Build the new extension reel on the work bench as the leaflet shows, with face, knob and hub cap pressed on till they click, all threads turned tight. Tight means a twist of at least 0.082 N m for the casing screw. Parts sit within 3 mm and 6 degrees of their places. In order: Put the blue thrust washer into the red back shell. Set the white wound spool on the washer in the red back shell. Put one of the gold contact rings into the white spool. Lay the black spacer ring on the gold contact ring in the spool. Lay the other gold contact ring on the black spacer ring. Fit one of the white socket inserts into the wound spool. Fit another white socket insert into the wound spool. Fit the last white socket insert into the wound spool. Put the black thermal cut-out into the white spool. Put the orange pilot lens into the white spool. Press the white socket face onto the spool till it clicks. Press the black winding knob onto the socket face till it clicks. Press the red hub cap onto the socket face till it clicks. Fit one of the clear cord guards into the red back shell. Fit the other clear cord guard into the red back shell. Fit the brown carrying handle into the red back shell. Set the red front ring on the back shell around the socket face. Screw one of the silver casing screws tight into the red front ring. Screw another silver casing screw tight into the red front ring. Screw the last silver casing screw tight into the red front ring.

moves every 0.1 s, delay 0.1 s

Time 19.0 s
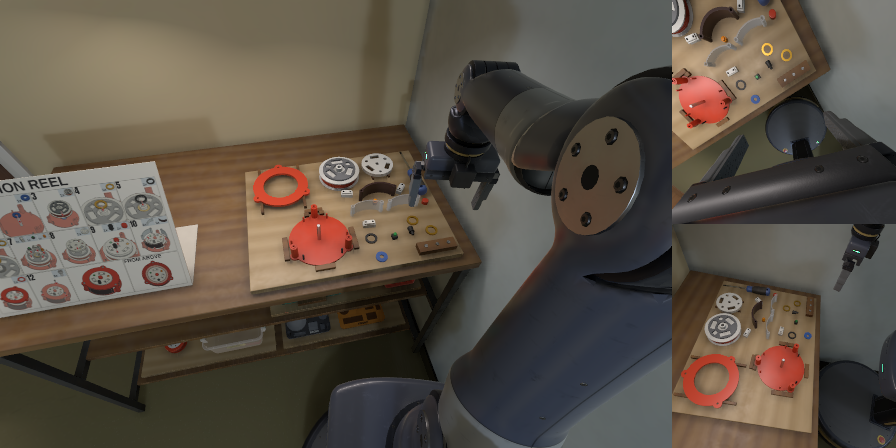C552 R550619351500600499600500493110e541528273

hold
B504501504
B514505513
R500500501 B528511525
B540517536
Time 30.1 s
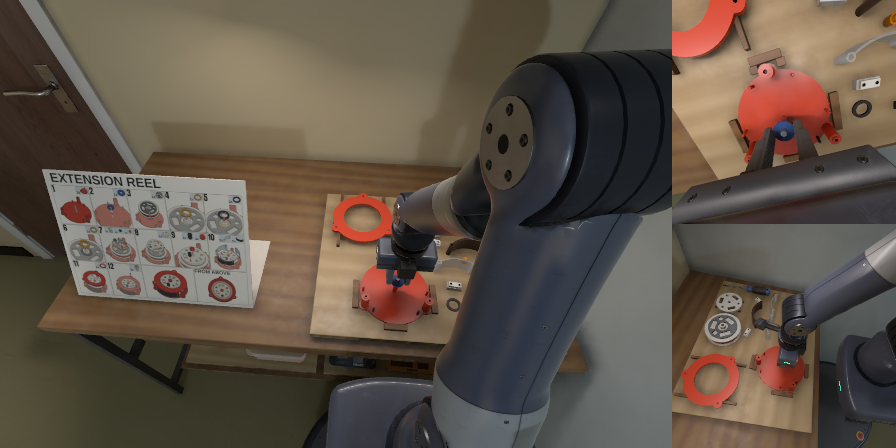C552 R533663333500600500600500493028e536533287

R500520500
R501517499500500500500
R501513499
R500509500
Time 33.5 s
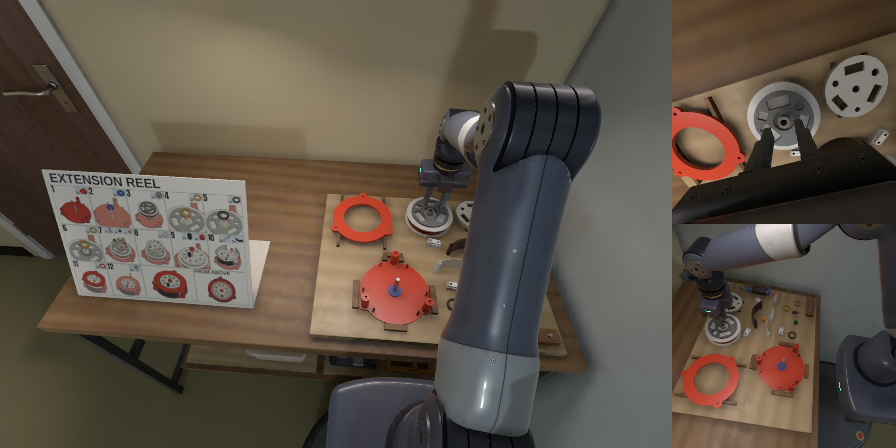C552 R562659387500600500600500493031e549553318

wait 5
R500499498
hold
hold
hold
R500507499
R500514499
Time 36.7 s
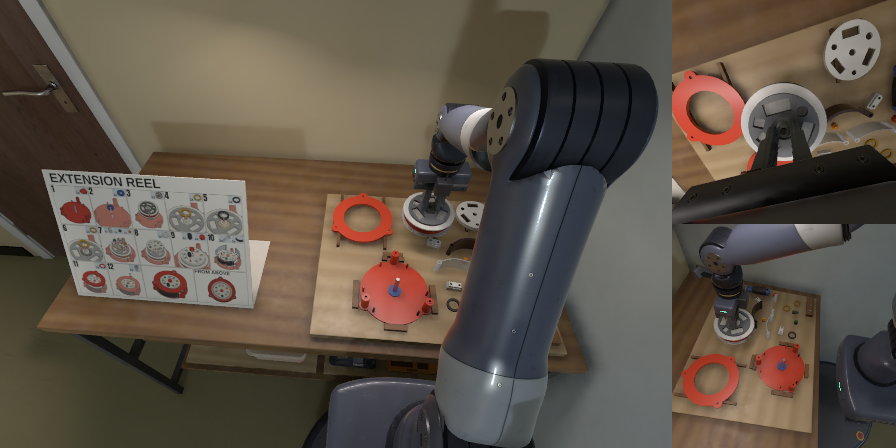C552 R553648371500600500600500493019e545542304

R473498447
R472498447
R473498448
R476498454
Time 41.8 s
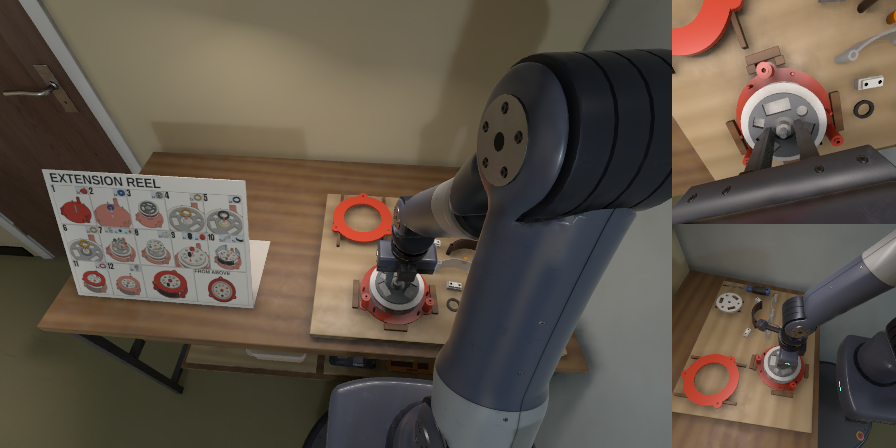C552 R533664333500600500600500493030e536533288

R517476499
R531483498
R545491498
R555499499
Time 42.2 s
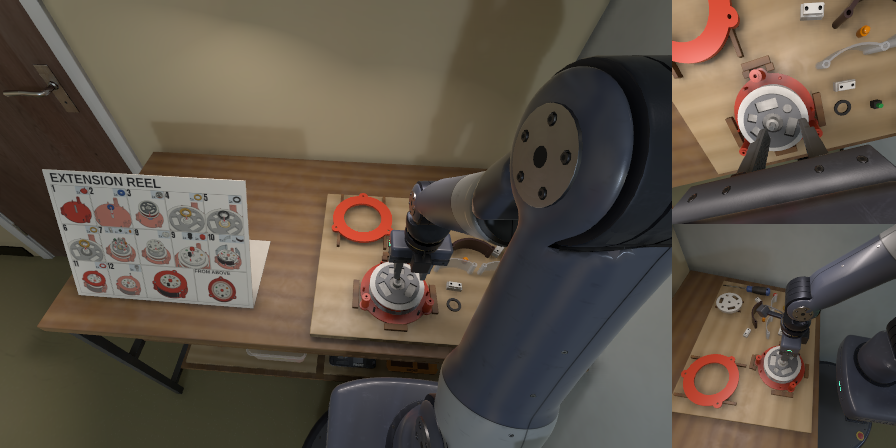C552 R540655333500600500600500493043e539530280

R560503499
R561503499
R560503498
R560503498
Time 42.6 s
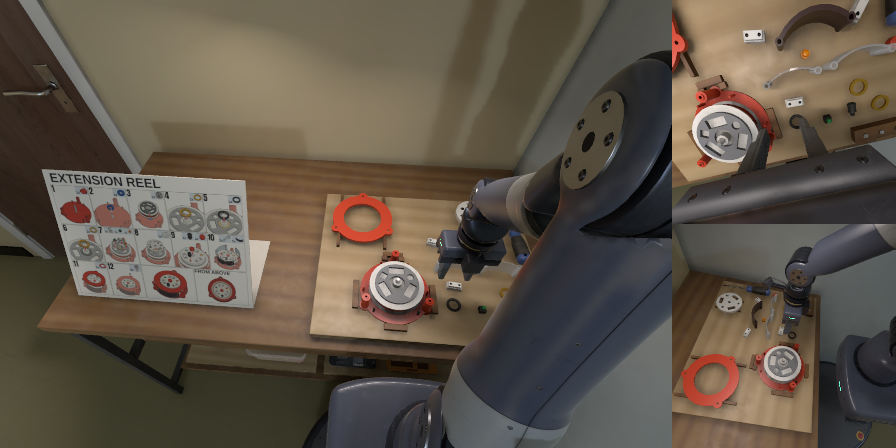C552 R564655332499600500600501493043e548531281

R558503498
R553505499
R542513499
R530521499
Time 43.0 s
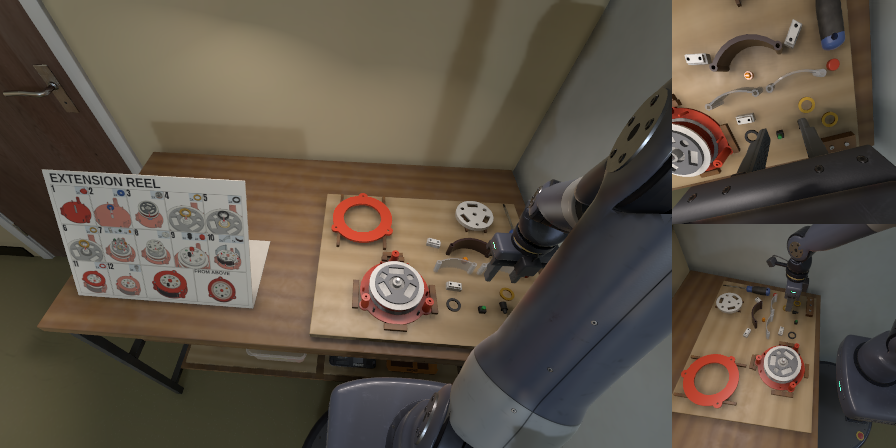C552 R589657331499600500600501493043e559534285

R515523500
R505521500
R501514500
R500508499
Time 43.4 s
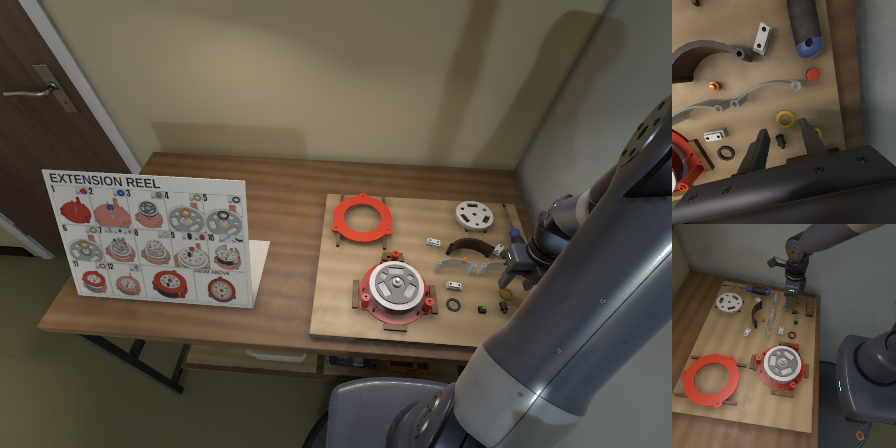C552 R597666331499600500600501493043e567539291

R500503499
hold
hold
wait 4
R500507500
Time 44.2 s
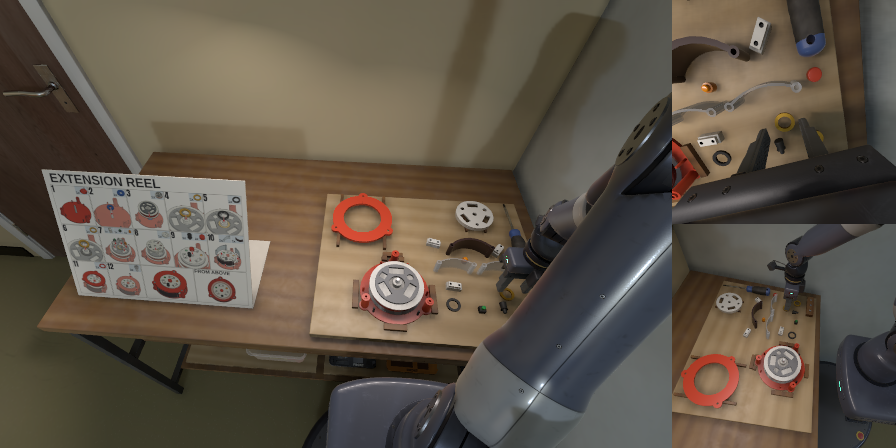C552 R597668331500600500600500493043e568540292

R501514500
R501514500
R501510500
R500507499
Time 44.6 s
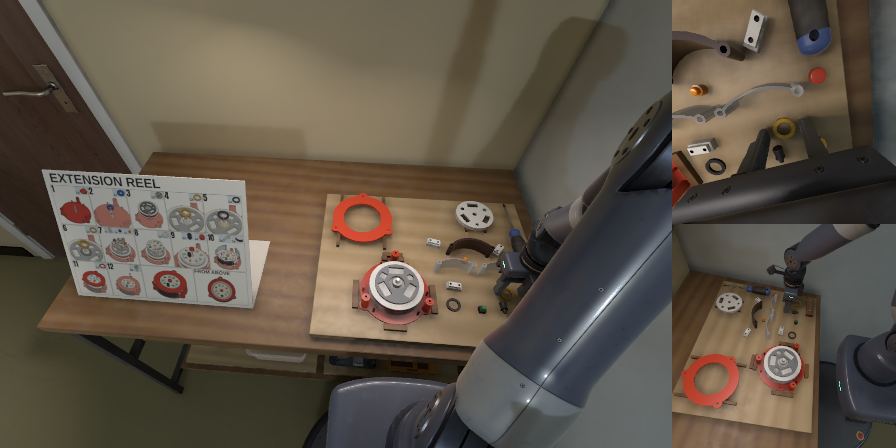C552 R597673331500600500600500493043e570543295

R500504499
R500502499
hold
R500500500500500500460
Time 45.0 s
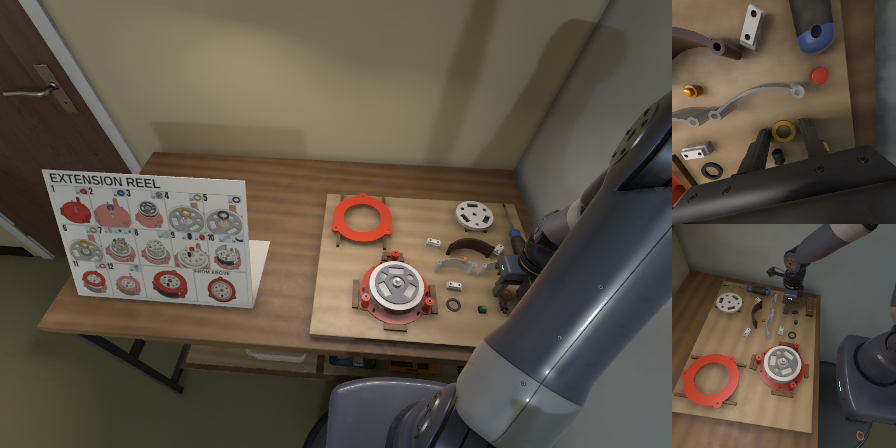C552 R598675331500600500600500493043e571544296

R500500500500500500460
R499500500500500500460
R499500500500500500467
hold
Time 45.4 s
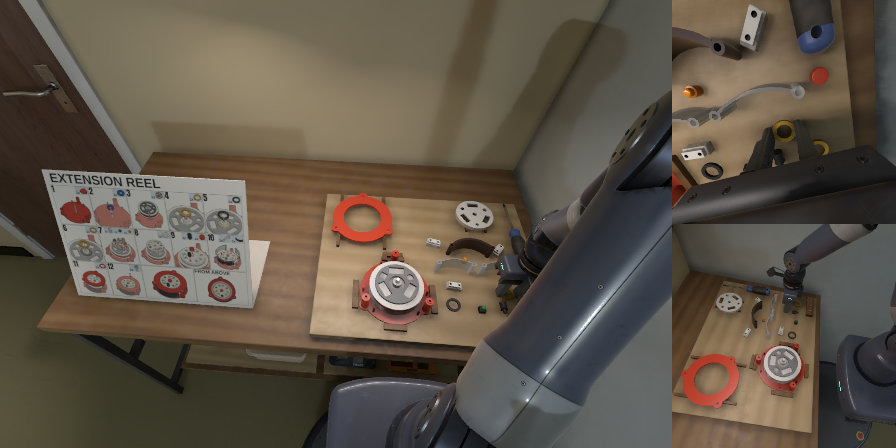C552 R597675331500600500600500493029e571544297

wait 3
R500487499
R499474499
R496463499
R489460500
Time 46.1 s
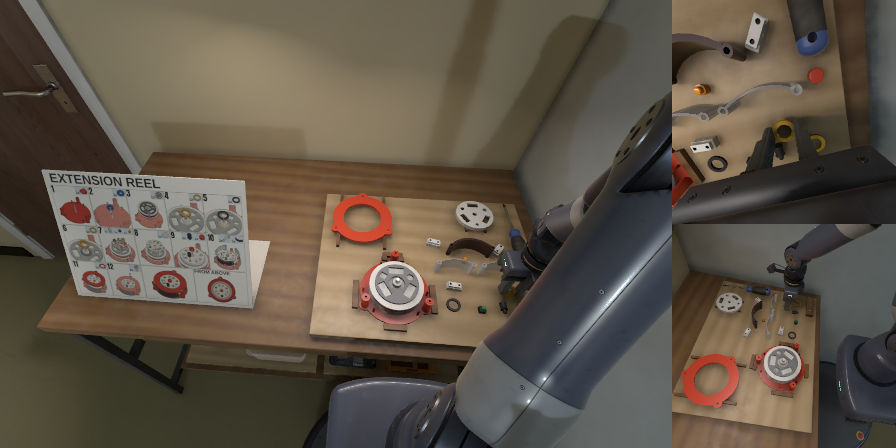C552 R597670331500600500600500493028e568541293

R473470501
R457483501
R445492501
R440497501
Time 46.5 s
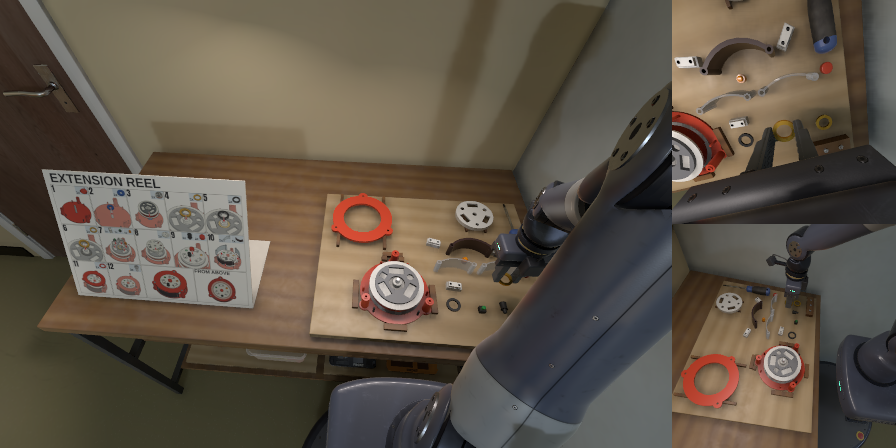C552 R586657332500600500600500493028e557534285

R439499501
R438498501
R438498502
R439498502
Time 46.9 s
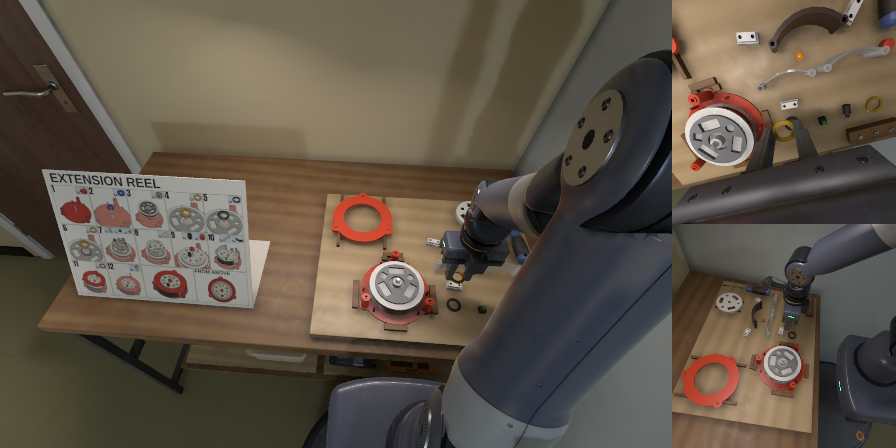C552 R560656332501600499600499493028e546531281

R446500501
R456502501
R471509501
R485515501
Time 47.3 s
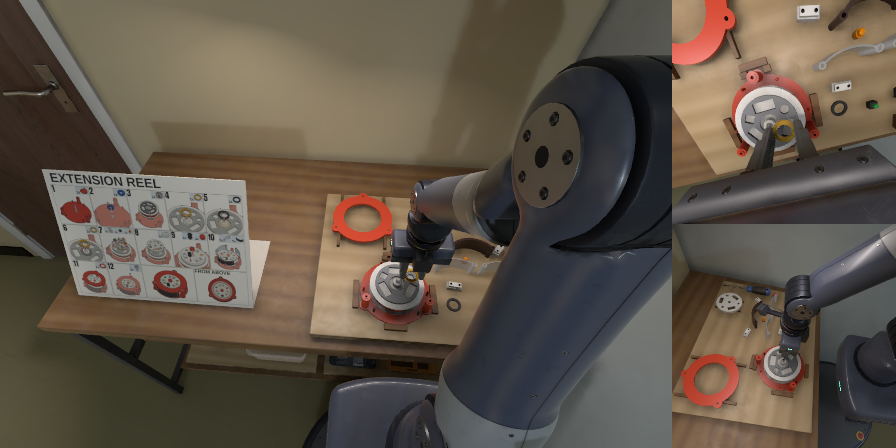C552 R537656333501600500600499493028e538530281

R495514500
R499509500
hold
hold
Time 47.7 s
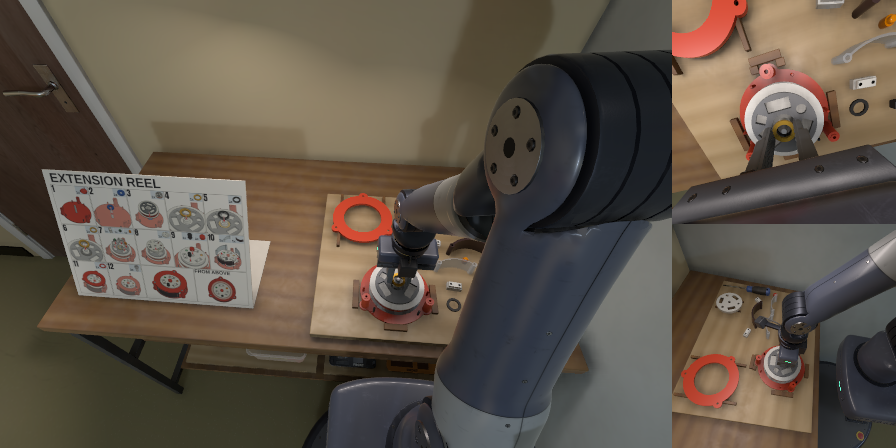C552 R533661333500600500600500493028e536532286

R501500499
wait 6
R500500500
R500501500500499500500
R501502500
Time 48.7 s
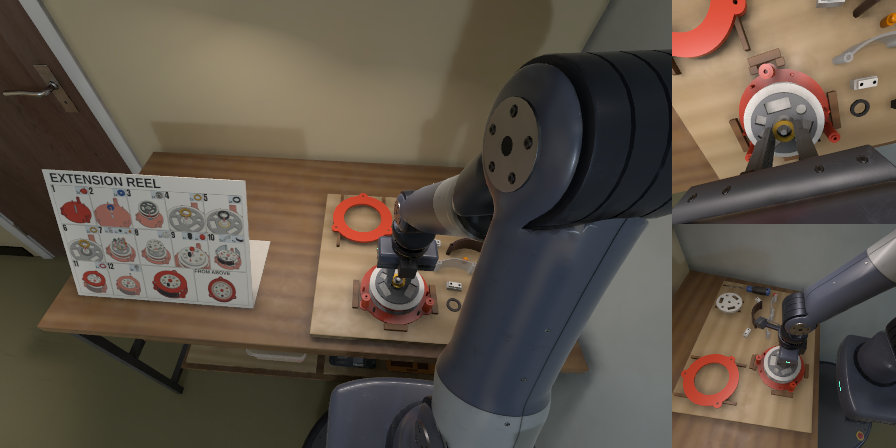C552 R533661333500600500600500493028e536532286

hold
R501502500
R500504500
R500505500
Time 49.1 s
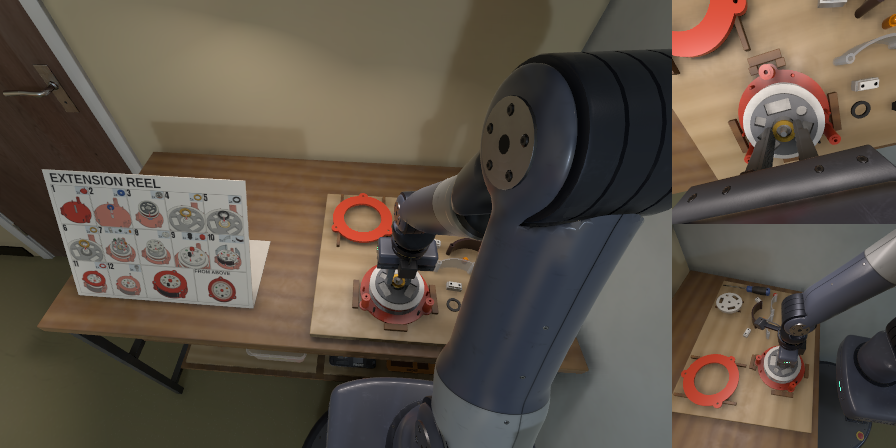C552 R533662333500600500600500494028e536533287

R500503499
R501501499
hold
hold
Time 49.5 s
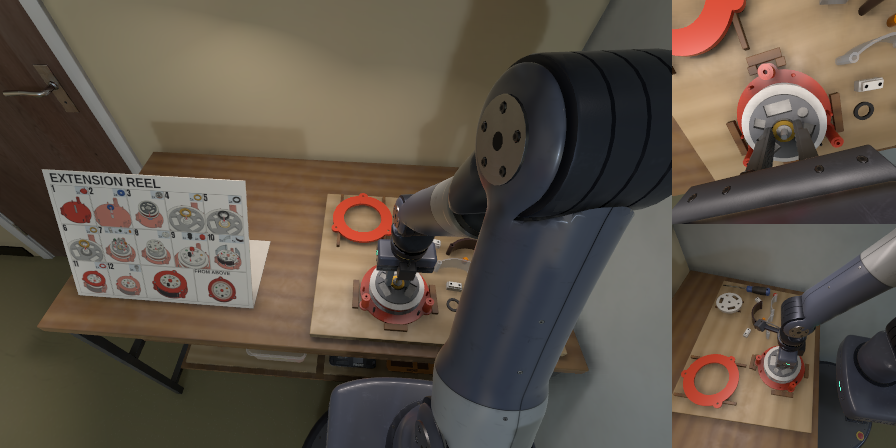C552 R533664333500600500600500494028e536533289

hold
R500500500500500500512
hold
hold
hold
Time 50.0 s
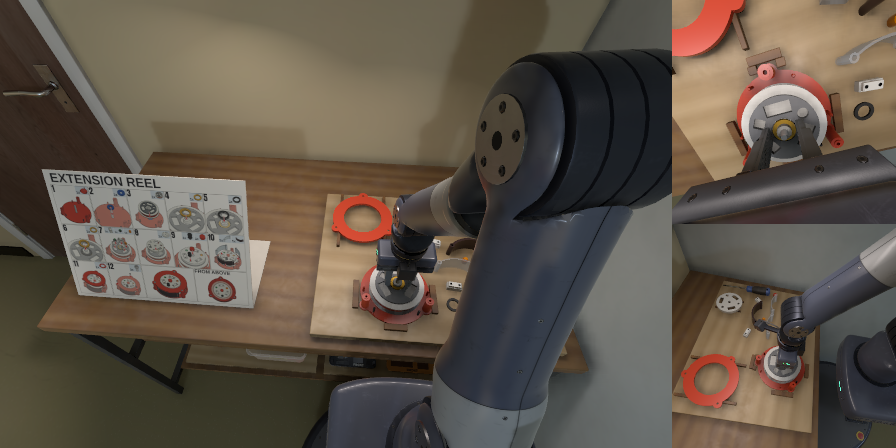C552 R533664333500600500600499494039e536533289

R501494499
R502484499
R509479497
R520482494
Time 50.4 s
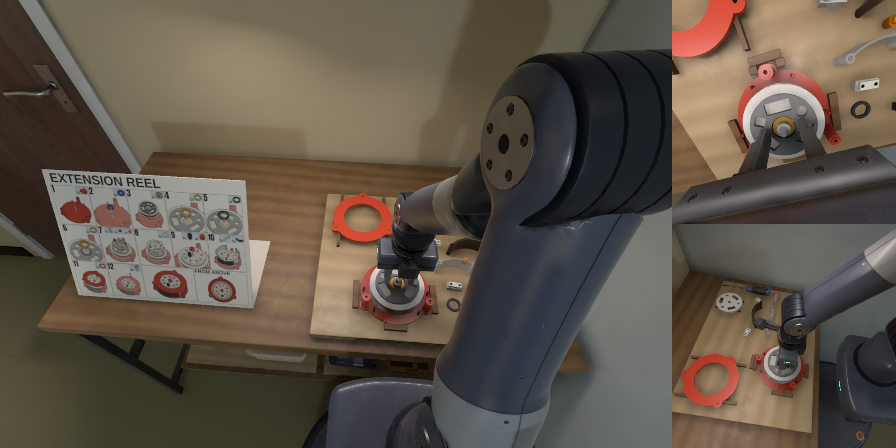C552 R533661333500600500600499494040e536532286

R534489490500500500503
R545497488
R550502487
R549504487
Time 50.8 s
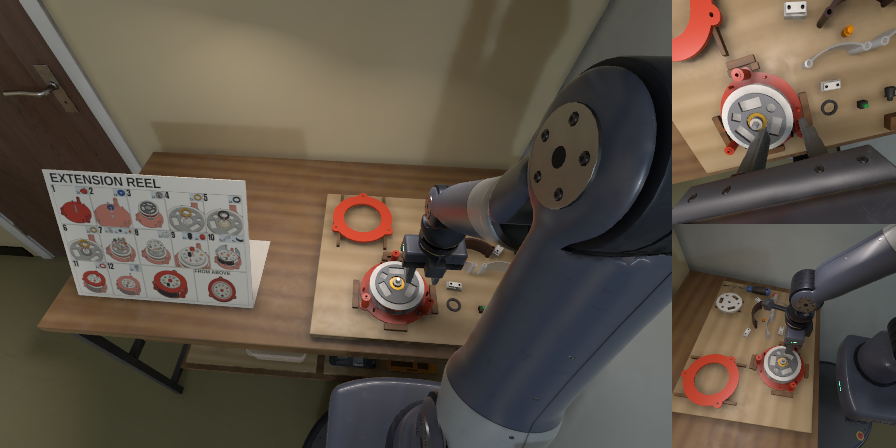C552 R546656329500600500600500494043e541530279

R540510489
R528519493
R516522496
R507520498
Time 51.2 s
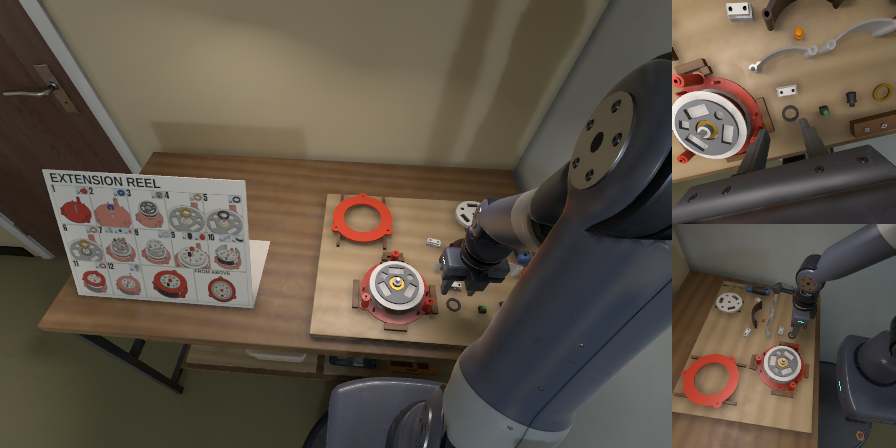C552 R563661325500600500600500494043e548531282

R502516499
R500510500
R500505500
hold
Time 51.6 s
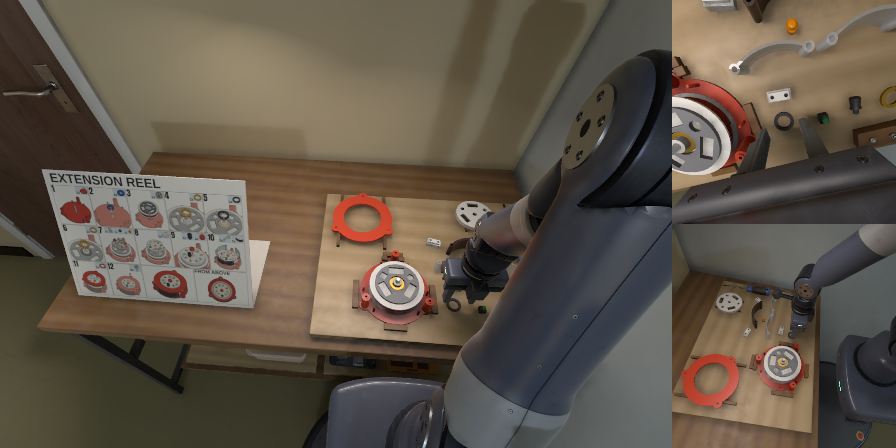C552 R565668324500600500600500494043e551534288

hold
hold
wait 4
R500507499
R500513499
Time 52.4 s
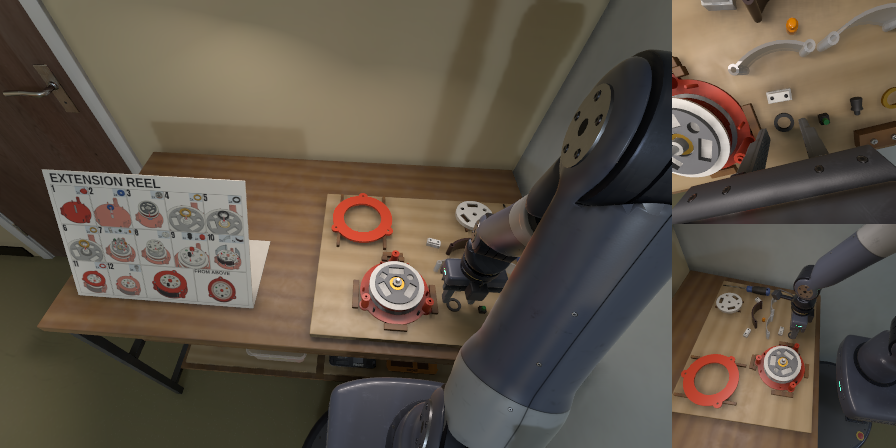C552 R565668325500600500600500494043e551534289

R500514500
R500510500
R500507500
R501504500
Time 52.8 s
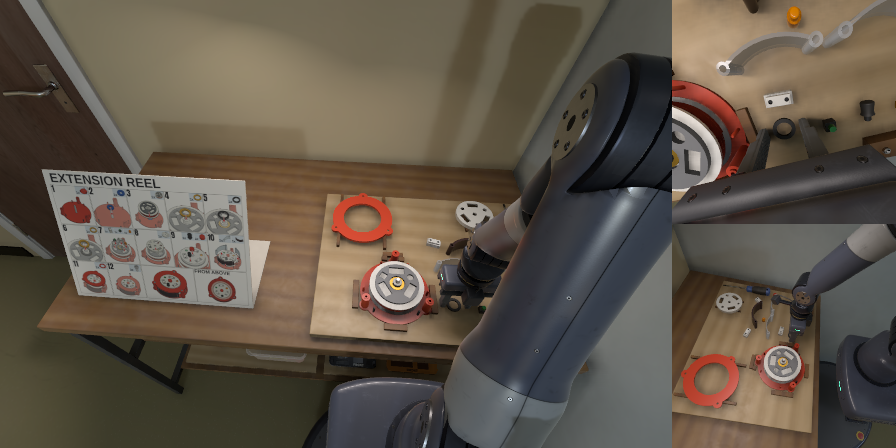C552 R565674324500600499600500494043e553537294

R501502500
R500501499
hold
R500500499500500500460
R500500499500500500460
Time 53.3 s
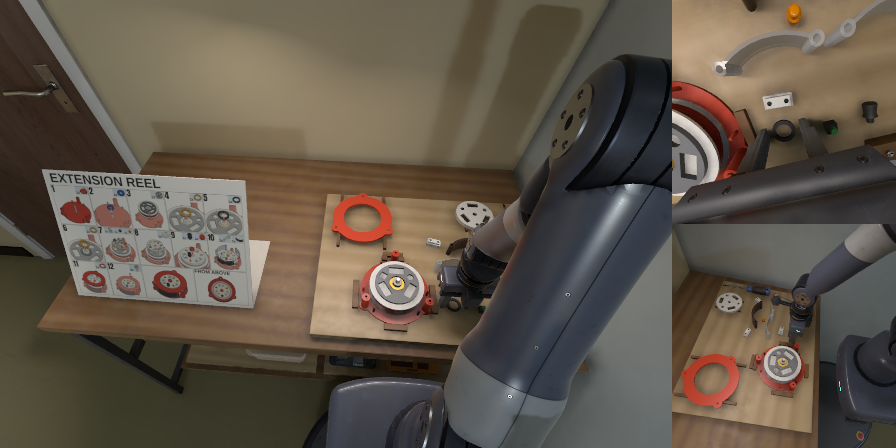C552 R565675324500600500600500494043e554538295

R500500499500500500460
R501500500500500500466
hold
hold
